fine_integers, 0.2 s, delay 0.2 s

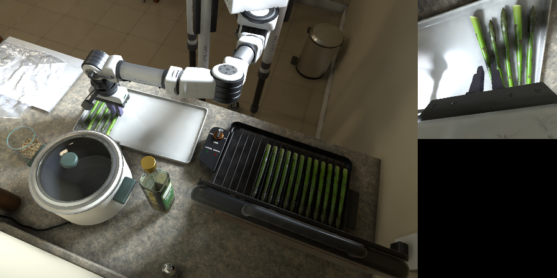R 390 -530 942, 0 -1 -100, -51 -86 1, 16. Base. Camera 1008 -377 1756, -47 14 -87, 24 97 3
38983,-53044,94154,30216,-8324,51,1601,0,0,0

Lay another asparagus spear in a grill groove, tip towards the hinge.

39411,-53015,93318,30211,-8326,57,1601,-25,-2,1
